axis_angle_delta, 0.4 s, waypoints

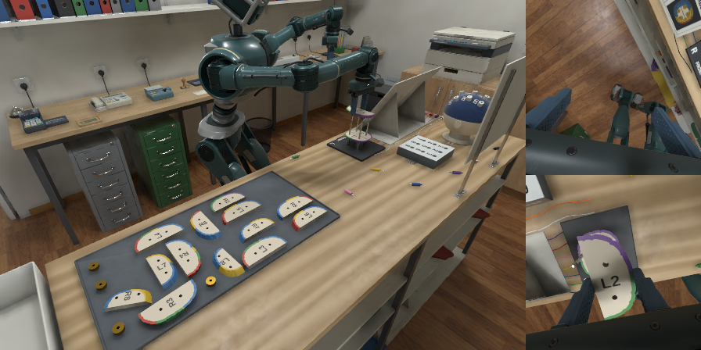R 538 -10 184, 0 0 -100, -55 -83 0, 53. L 368 331 284, 0 0 -100, 19 -98 0, 110. Base. Camera 535 -1219 642, -27 79 -56, 95 31 -2

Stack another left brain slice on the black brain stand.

right position: 0.0 0.0 -1.1; rotation: -0.05 0.01 1.00 0.4; gripper: 4.3
left position: 0.0 0.0 0.0
base: 0.0 0.0 0.0
